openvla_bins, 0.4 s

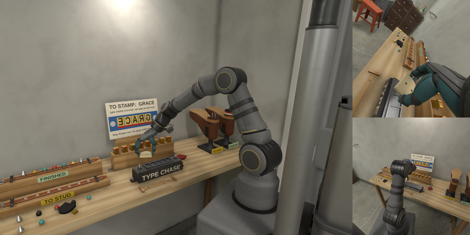R -134 157 949, -2 97 26, -98 4 -20, 46, tips 13 10 104, 18 69 105, 3 69 105. Base. Camera 527, 2 -97 -26

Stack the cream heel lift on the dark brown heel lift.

183 92 173 127 229 156 100 128 128 128 128 128 128 128 128 128 128 128 128
